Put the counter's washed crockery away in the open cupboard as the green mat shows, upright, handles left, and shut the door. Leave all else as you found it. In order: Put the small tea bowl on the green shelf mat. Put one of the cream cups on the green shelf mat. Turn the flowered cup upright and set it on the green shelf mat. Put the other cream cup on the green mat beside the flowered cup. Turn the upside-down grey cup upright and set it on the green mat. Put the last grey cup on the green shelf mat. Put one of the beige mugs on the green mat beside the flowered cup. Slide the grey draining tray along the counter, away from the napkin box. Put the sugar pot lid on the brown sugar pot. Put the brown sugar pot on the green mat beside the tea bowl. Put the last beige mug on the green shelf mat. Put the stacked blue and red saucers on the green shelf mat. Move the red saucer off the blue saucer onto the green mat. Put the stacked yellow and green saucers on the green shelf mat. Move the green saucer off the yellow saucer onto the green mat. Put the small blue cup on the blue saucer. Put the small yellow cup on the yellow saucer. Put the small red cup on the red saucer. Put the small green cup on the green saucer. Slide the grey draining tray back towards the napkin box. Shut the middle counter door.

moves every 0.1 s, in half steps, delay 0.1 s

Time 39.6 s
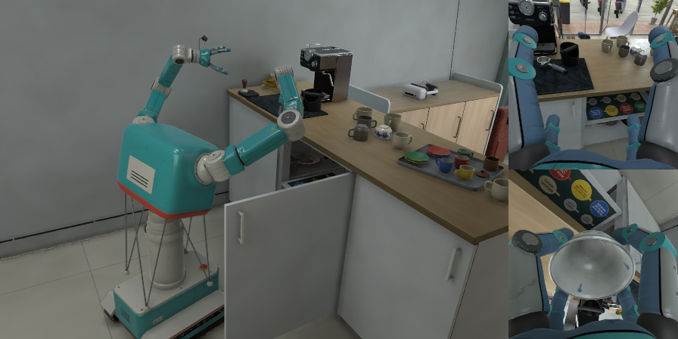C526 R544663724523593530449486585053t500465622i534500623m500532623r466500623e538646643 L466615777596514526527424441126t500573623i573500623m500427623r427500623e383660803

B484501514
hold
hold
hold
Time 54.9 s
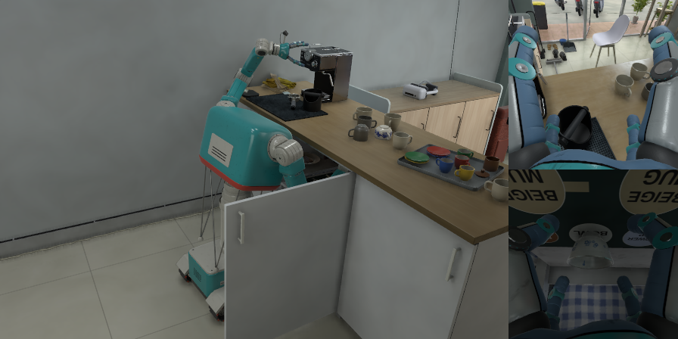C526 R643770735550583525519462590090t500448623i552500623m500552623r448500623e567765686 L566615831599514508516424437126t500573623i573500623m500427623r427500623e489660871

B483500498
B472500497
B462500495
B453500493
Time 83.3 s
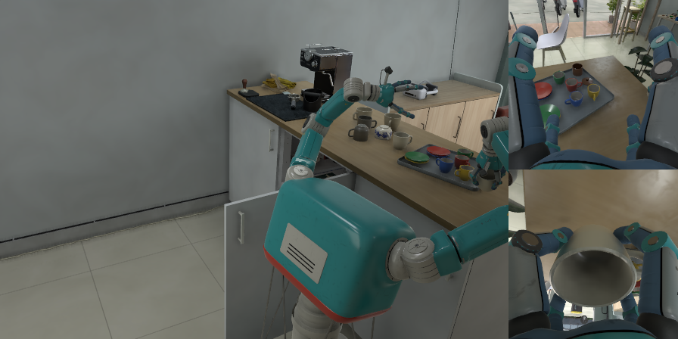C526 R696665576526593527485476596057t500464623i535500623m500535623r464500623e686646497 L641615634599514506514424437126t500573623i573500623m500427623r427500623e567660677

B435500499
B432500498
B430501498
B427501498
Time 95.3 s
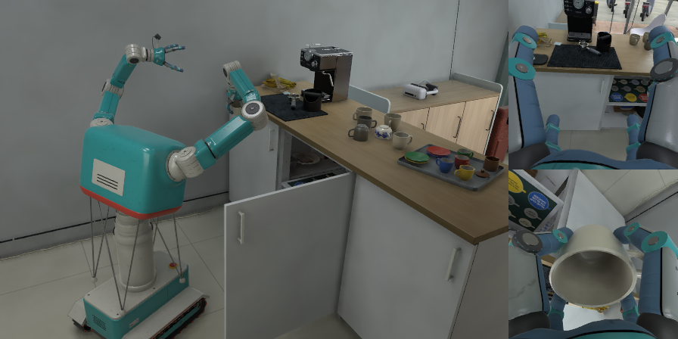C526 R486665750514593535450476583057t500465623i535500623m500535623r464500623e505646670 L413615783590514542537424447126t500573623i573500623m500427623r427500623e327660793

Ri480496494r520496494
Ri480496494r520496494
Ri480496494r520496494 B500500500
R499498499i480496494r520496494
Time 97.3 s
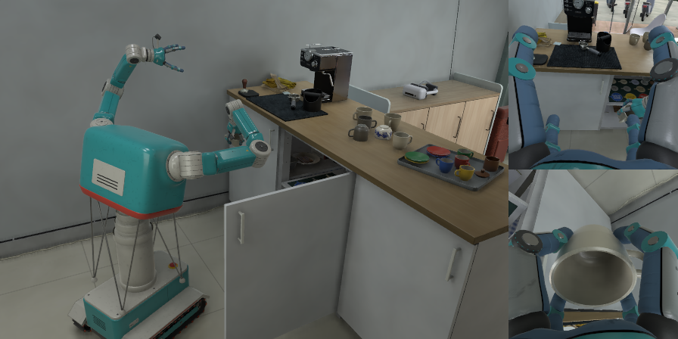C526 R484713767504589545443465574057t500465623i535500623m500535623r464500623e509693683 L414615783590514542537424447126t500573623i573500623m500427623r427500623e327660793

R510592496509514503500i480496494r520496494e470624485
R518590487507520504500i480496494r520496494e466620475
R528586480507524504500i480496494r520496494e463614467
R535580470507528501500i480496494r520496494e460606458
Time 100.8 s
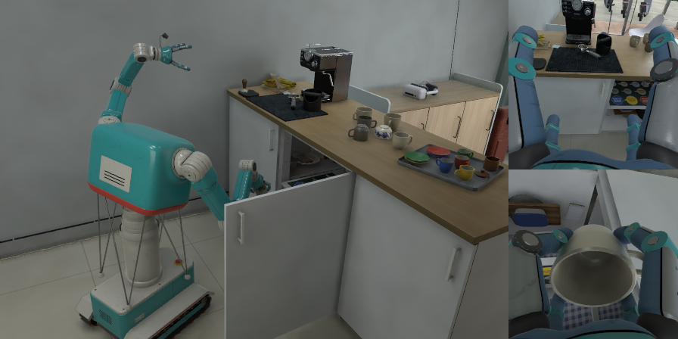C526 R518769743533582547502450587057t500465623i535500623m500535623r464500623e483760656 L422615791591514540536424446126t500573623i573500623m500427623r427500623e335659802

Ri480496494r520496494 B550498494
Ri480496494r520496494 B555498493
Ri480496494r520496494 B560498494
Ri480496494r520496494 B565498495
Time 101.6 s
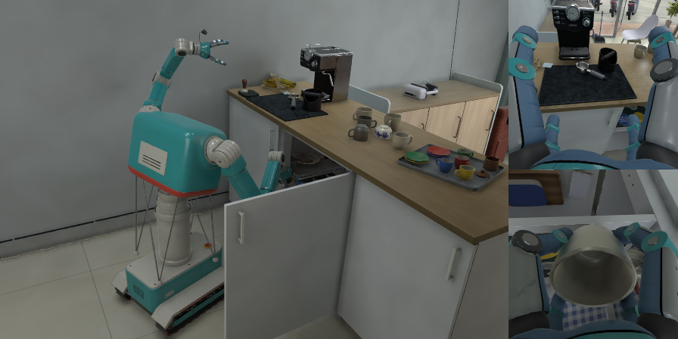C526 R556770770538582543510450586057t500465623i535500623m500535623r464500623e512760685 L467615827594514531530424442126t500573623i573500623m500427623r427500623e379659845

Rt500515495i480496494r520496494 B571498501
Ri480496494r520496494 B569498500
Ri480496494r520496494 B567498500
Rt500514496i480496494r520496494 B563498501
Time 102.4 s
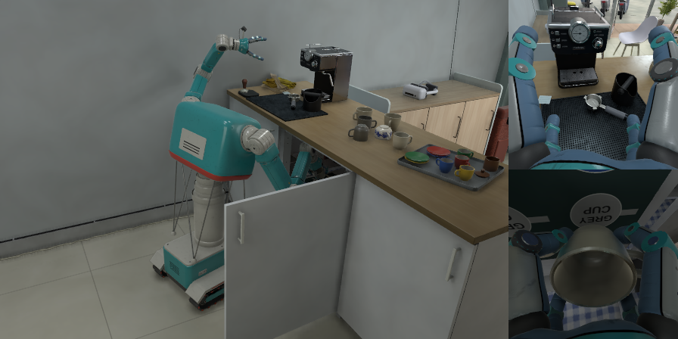C526 R600770799541582540517450585057t500465623i535500623m500535623r464500623e549760718 L515615863596514523525424440126t500573623i573500623m500427623r427500623e430659888

Ri480496494r520496494 B536498507
Ri480496494r520496494 B528498509
Ri480496494r520496494 B521498510
Ri480495494r520496494 B513498511
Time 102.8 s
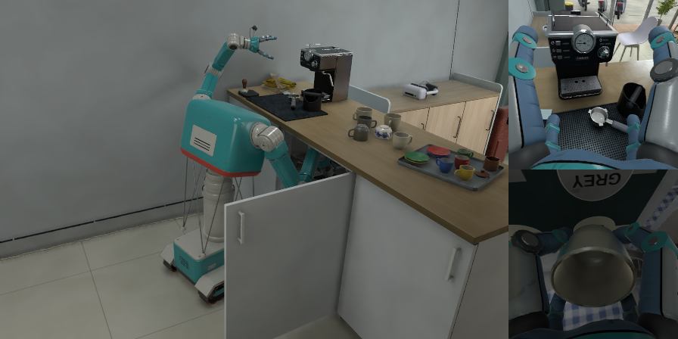C526 R612769807542582539519450585057t500465623i535500623m500535623r464500623e561760729 L528615873597514522524424440126t500573623i573500623m500427623r427500623e446659901

Ri480495494r520495494
Ri480495494r520495494
Ri480495494r520495494
Ri480495494r520495494
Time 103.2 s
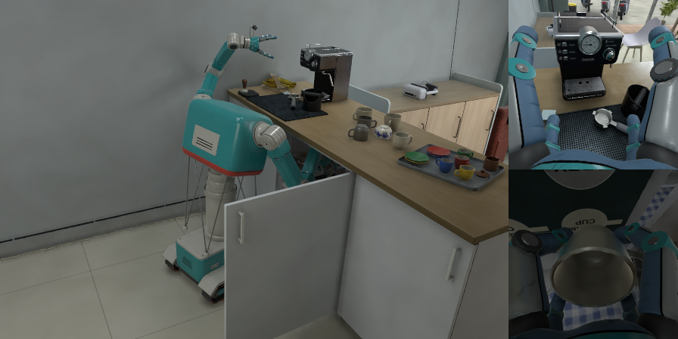C526 R612769810541582540517450585057t500465623i535500623m500535623r464500623e563760731 L527615874596514523525424440126t500573623i573500623m500427623r427500623e444659902

Ri480495494r520495494
Ri480495494r520495494
Ri480495494r520495494
Ri480495494r520495494
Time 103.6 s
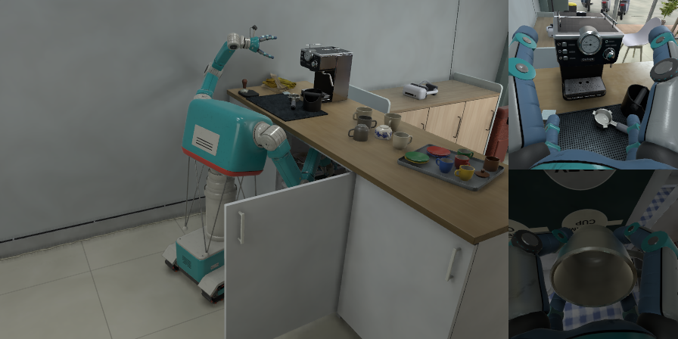C526 R612769810541582540517450585057t500465623i535500623m500535623r464500623e563760731 L527615874596514524526424440126t500573623i573500623m500427623r427500623e444660902

Ri480495494r520495494
Ri480495494r520495494
Ri480495494m500483495r520495494
R503498500494500506500i480495494r520495494
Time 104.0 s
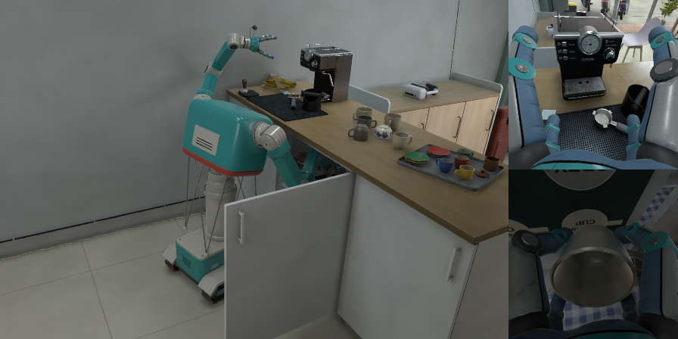C526 R612769810541582540517450585057t500465623i535500623m500535623r464500623e563760731 L527615874596514524526424440126t500573623i573500623m500427623r427500623e444660901

R507500504489500512500i480495494r520495494
R511502505485500516500i480495494r520495494
R513504507481500520500i480495494r520495494
R516504507478502523500i480495494r520495494
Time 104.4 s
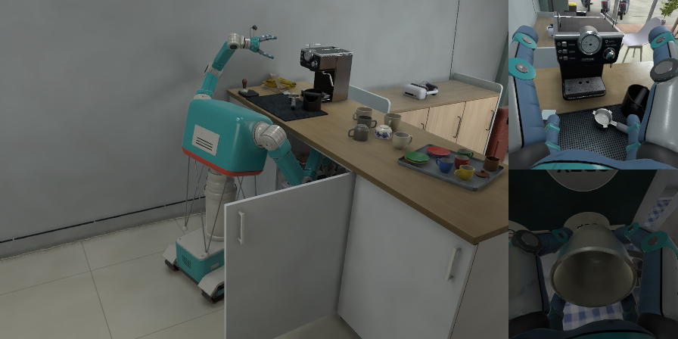C526 R613771811533589533521460589057t500465623i535500623m500535623r464500623e566758736 L527615874596514524526424440126t500573623i573500623m500427623r427500623e444660901

R517506508476502524500i480495494r520495494
R516506510476500524500i480495494r520495494
R517504511478500523500i480495494r520495494
R517506511479500522500i480495494r520495494
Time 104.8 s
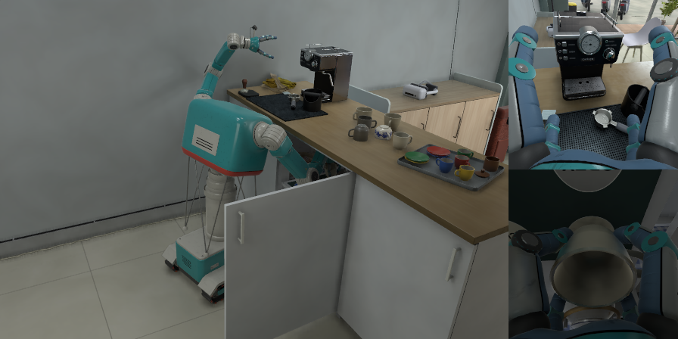C526 R616773813516597516527480594057t500465623i535500623m500535623r464500623e574751746 L527615874596514524526424440126t500573623i573500623m500427623r427500623e444660901

R517508511481500520500i480495494r520495494
R514508511483500517500i480495494r520495494
R510508510489502512500i480495494r520495494
R506510506494500506500i480495494r520495494
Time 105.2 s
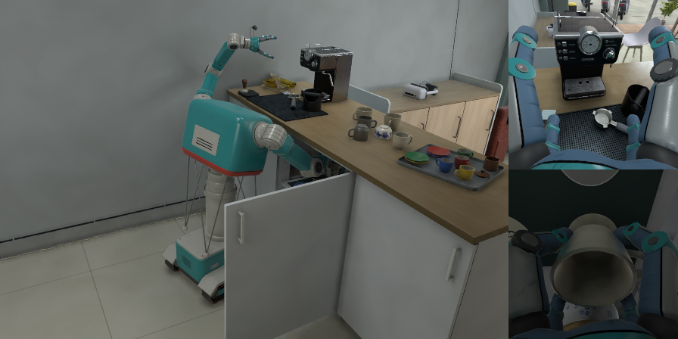C526 R620775815501600502529497596057t500465623i535500623m500535623r464500623e579742755 L527615874596514524526424440126t500573623i573500623m500427623r427500623e444659901

R503510503496500501500i480495494r520495494
R500508500i480495494r520495494
R500506500i480495494r520495494
Ri480495494r520495494
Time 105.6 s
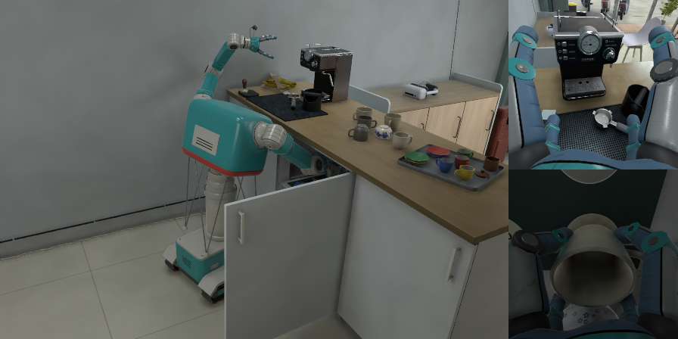C526 R620778816500600500529500596057t500465623i535500623m500535623r464500623e580740758 L527615874596514523526424440126t500573623i573500623m500427623r427500623e444659901

Ri480495494r520495494
Ri480495494r520495494
Ri480495494r520495494
Rt500511497i485497496m500487497r515497496
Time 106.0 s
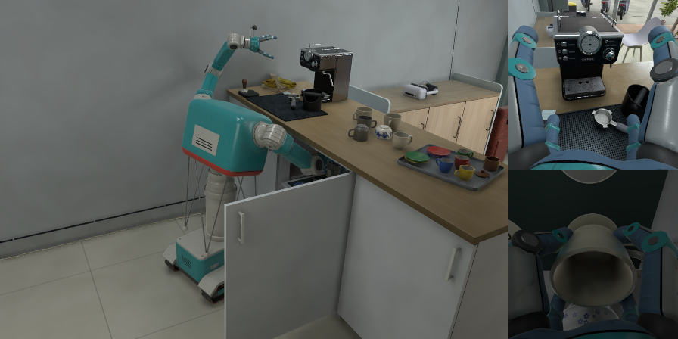C526 R620778816500600500529500596057t500465623i535500623m500535623r464500623e580740758 L527615874596514523525424440126t500573623i573500623m500427623r427500623e444660902

Rt500504499i495499499m500495499r505499499
Rt500499500i501500500m500501500r499500500
R499500499t500498500i502500500m500502500r498500500
Rt500497500i503500500m500503500r497500500
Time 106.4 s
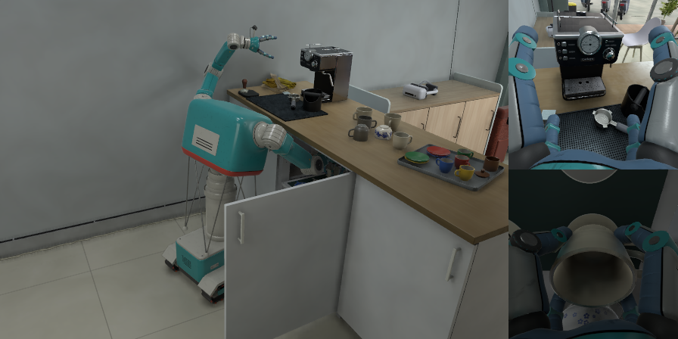C526 R620778816500600500529500596060t500463623i537500623m500537623r463500623e580740758 L527615874596514523526424440126t500573623i573500623m500427623r427500623e444660902

Rt500496500i504500500m500504500r496500500
R499498501t500489500i511500500m500512500r489500500
Rm500511500
hold
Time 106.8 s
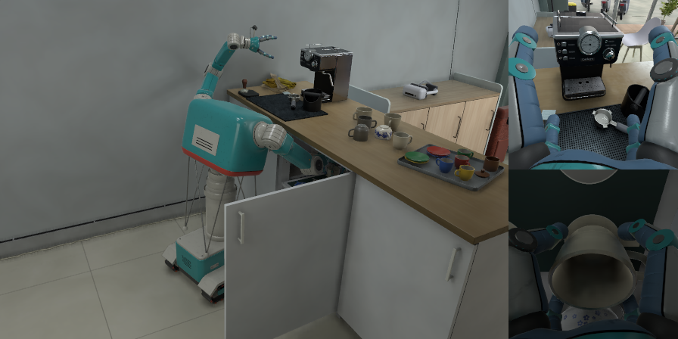C526 R620779816500600500530500596078t500454623i545500623m500546623r454500623e579740758 L527615874596514523525424440126t500573623i573500623m500427623r427500623e444660902

Ri504500500
hold
hold
R499496499503500500500
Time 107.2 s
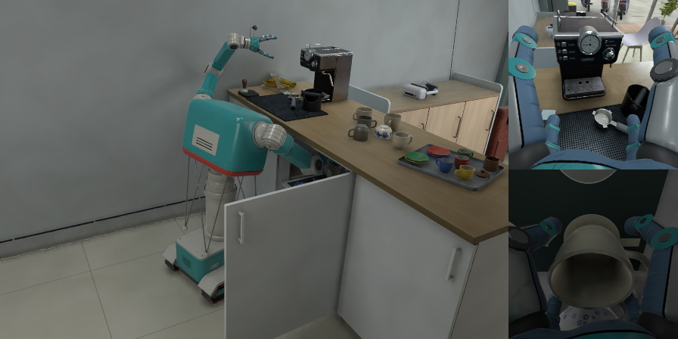C526 R620779816500600500530500596084t500451623i549500623m500549623r451500623e579740758 L527615874596514523525424440126t500573623i573500623m500427623r427500623e444659901

R499496499506500494500
R500494497510500490500
R497492497515500484500
R497490497519500480500
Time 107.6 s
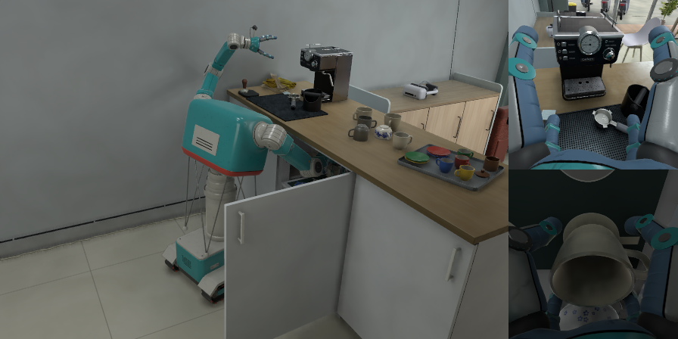C526 R620778816505600505529493595084t500451623i549500623m500549623r451500623e579742756 L527615874596514523525424440126t500573623i573500623m500427623r427500623e444660901

R497490497522500477500
R497488497522500477500
R496486496524500476500
R494482494524500476500
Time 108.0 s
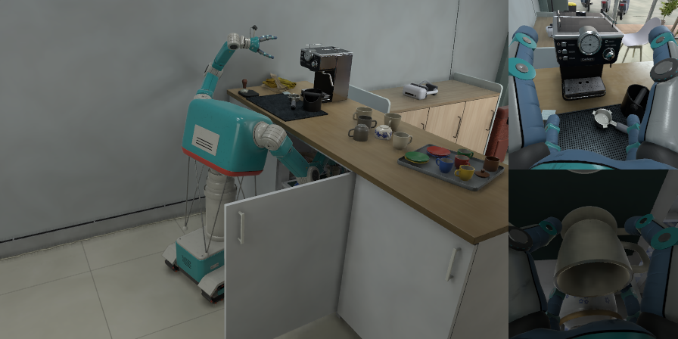C526 R620776816524594523526471592084t500451623i549500623m500549623r451500623e573751745 L527615874596514523525424440126t500573623i573500623m500427623r427500623e444660902

R491478492522500477500
R488474489522498477500
R481474482521498478500
R471474472518500484500
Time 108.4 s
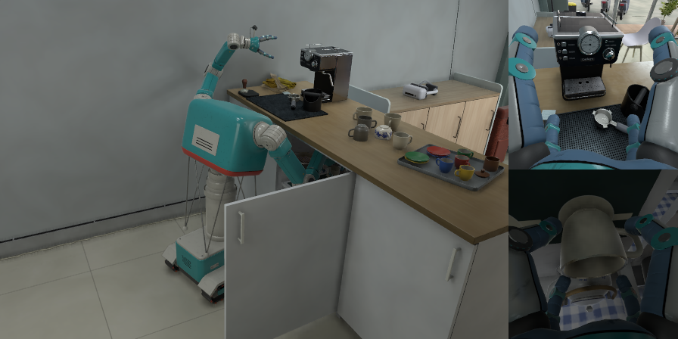C526 R619771814538585537520454587084t500451623i549500623m500549623r451500623e569756738 L527615874596514523525424440126t500573623i573500623m500427623r427500623e444660902

R461478465515500487500
R457482458511500488500
R461488462507500493500
R468490469504500496500
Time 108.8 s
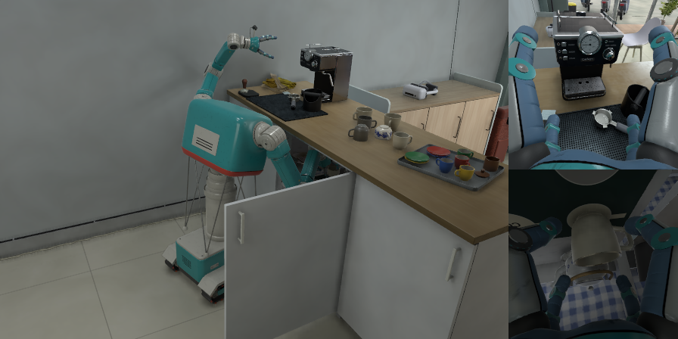C526 R610767806546577545515444581084t500451623i549500623m500549623r451500623e560762724 L527615874596514523525424440126t500573623i573500623m500427623r427500623e444660902

R481494482
hold
hold
hold
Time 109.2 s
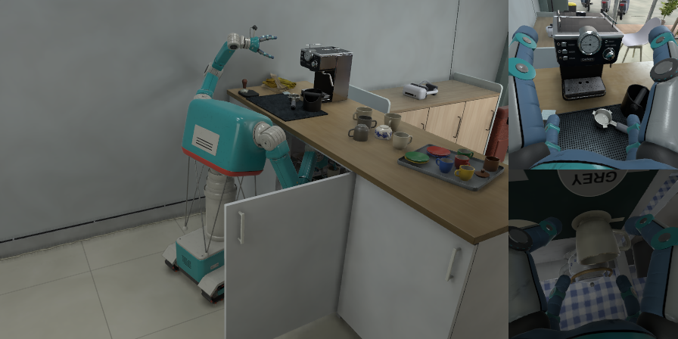C526 R608767804546576546514443581084t500451623i549500623m500549623r451500623e558763722 L527615874596514523525424440126t500573623i573500623m500427623r427500623e444660902

hold
B494500495
B483500484
B472501469
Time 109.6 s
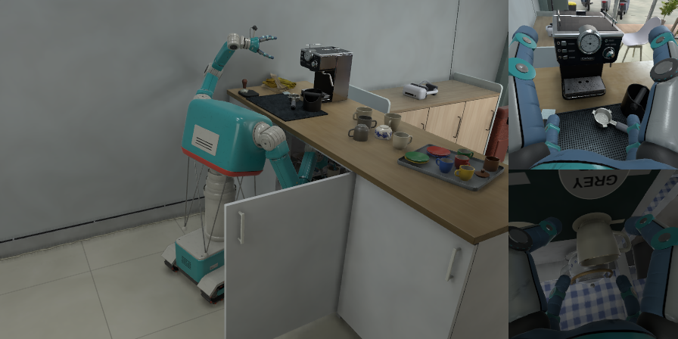C526 R607767802546576545514443581084t500451623i549500623m500549623r451500623e558763721 L526615874596514523526424440126t500573623i573500623m500427623r427500623e444660901

R497494494 L496494493 B462502451
R500498494 L501498496 B452502439
B444502431
R500494497 L497496497 B438501423
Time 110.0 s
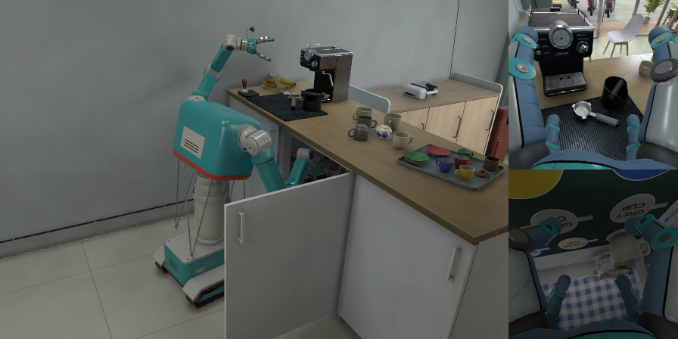C526 R596767776551576540523443579084t500451623i549500623m500549623r451500623e541763704 L523615855598514513519424438126t500573623i573500623m500427623r427500623e444659893

B435501417
R500498497500502500500 B434501412
B434500411
B438498415
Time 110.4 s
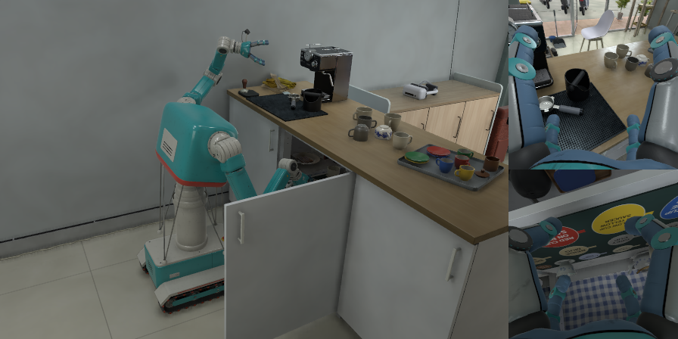C526 R573767736557576530537443573084t500451623i549500623m500549623r451500623e507763676 L516615827599514495508424435126t500573623i573500623m500427623r427500623e445660879

B444497417
B452496423
B460495430
R500498503 B472493443
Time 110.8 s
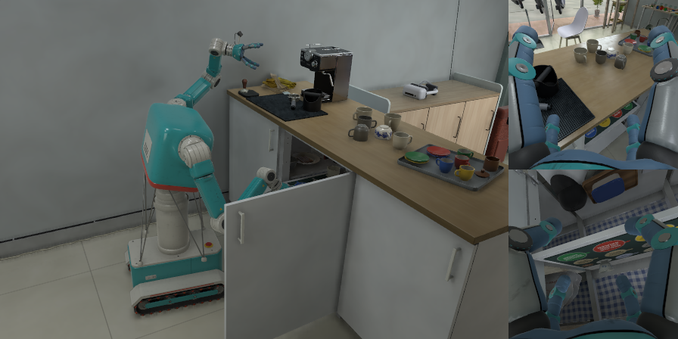C526 R550766707561576522547443567084t500451623i549500623m500549623r451500623e474763656 L507615806597514481498424435126t500573623i573500623m500427623r427500623e444660866

B484492454
R503500503
L501498501
R500498503500498500500 L500498503
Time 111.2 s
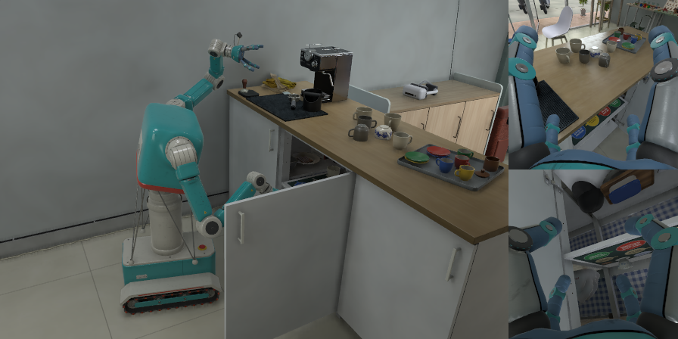C526 R542767693563576516553443563084t500451623i549500623m500549623r451500623e459763648 L507615795595514473492424435126t500573623i573500623m500427623r427500623e449659860

R497494503 L492494503
hold
hold
hold
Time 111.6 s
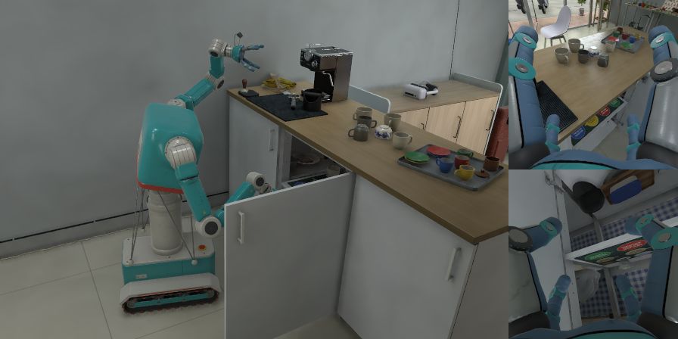C526 R542767693563576516553443563084t500451623i549500623m500549623r451500623e458763648 L507615795595514472492424435126t500573623i573500623m500427623r427500623e449659860

hold
hold
hold
B500500500
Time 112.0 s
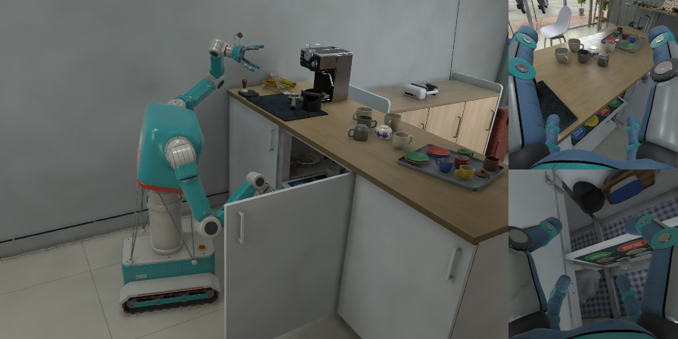C526 R542767693563576516553443563084t500451623i549500623m500549623r451500623e458763647 L507615795595514472492424435126t500573623i573500623m500427623r427500623e449659860

R500494506500498500500
R502488513501496499500
R507484524501492499500e521492498
R508478535500488497500e534486497
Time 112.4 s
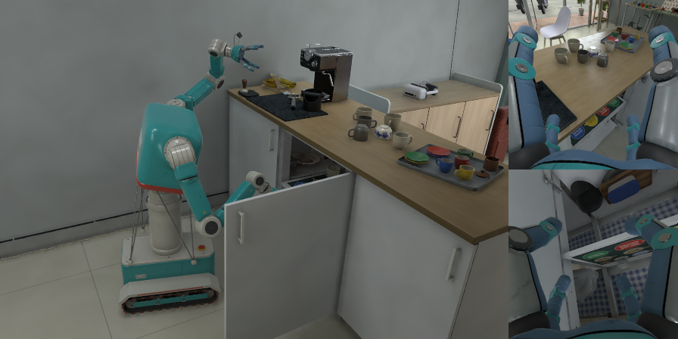C526 R542766695563576518551442564084t500451623i549500623m500549623r451500623e458763648 L507615795595514472492424435126t500573623i573500623m500427623r427500623e449659860

R509468545500484497500e542480499
R511464552500480497500e548476502
R511460558500478497500e555470503 L497498500
R510456562497476497500e562464502
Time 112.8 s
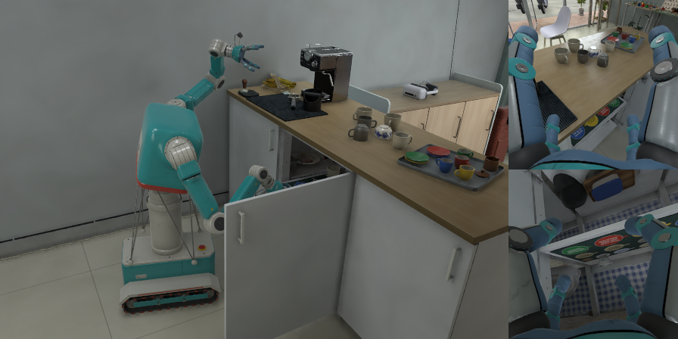C526 R545759705562574526541442570084t500451623i549500623m500549623r451500623e467759648 L507615795595514472492424435126t500573623i573500623m500427623r427500623e450659860

R508452564497474497500e567456503
R505450564494472497500e569448503
R505448561491474497500e572440503
R504444557489474497500e574430504
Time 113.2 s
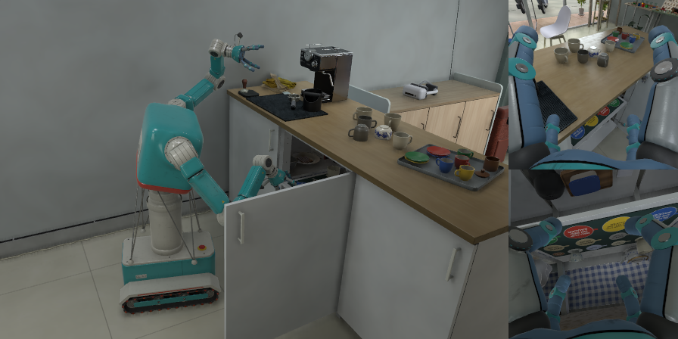C526 R546749719557574535526444579084t500451623i549500623m500549623r451500623e482750648 L507615795595514472492424435126t500573623i573500623m500427623r427500623e450659860

R502444549489474497500e571424504
R502442541487476499500e569414503 L497496500
R505442532484480499500e564404503
R506438523482484499500e558396503
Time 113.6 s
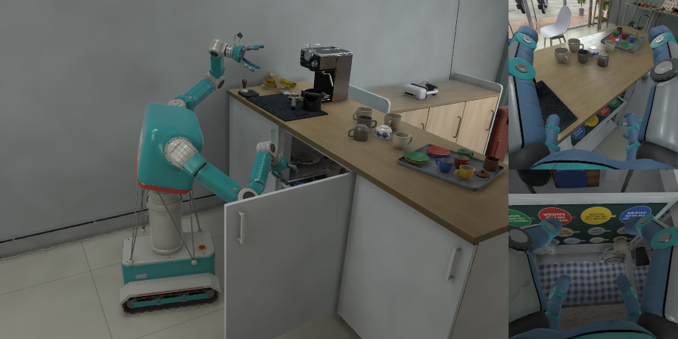C526 R547738730552577537510452587084t500451623i549500623m500549623r451500623e497733649 L507615795595514472492424435126t500573623i573500623m500427623r427500623e450660860

R509436511480488500500e550390503
R511434500480494500500e540388499
R514428488482498499500e531384497
R515424479482502499500e521384493 L499498499
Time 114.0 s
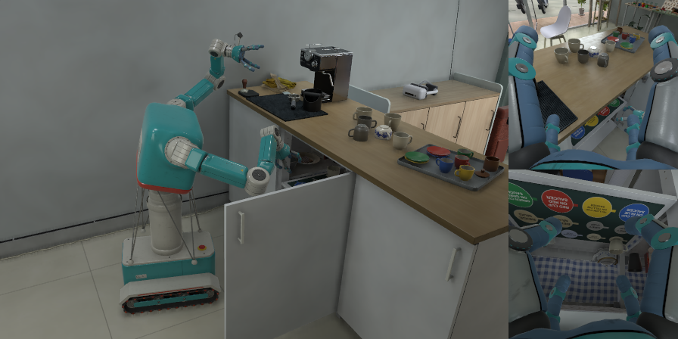C526 R550725732550582529504465594084t500451623i549500623m500549623r451500623e508710650 L507615795595514472492424435126t500573623i573500623m500427623r427500623e449659860

R515418470483506500500e511384491
R515412464487510502500e500384486
R512410459490512502500e491390486
R509408456493514502500e483394483
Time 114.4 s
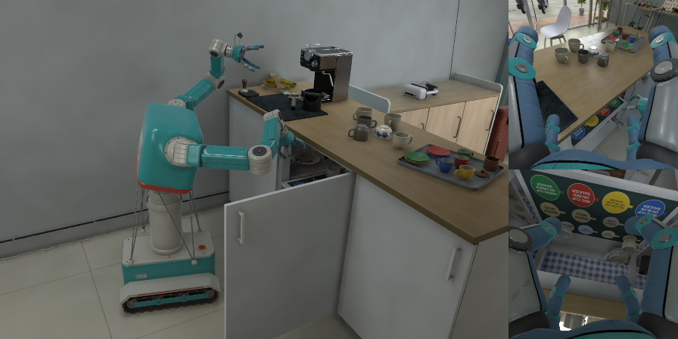C526 R553707725551584517509476597084t500451623i549500623m500549623r451500623e511685648 L507615795595514472492424435126t500573623i573500623m500427623r427500623e449660860

R506406453494518503500e477402483 Le500500500
R502406452499518501500e470410479
R496408449503518503500e467422477
R493412449506520503500e463428475
